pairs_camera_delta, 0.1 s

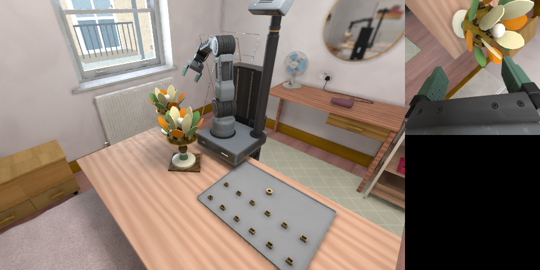R -84 -391 1339, -47 85 26, -77 -24 -60, 94. Base. Camera 1573, -1 -84 -54

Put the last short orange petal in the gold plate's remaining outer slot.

done
